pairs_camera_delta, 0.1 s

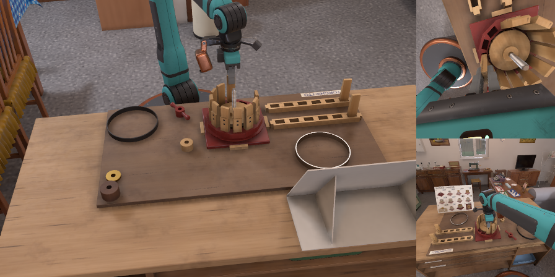R 78 -202 1559, 4 75 66, 9 66 -75, 11. Camera 1049, -4 -75 -66

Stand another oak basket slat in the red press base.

position x=+0 y=+3 z=+3 grip=-11
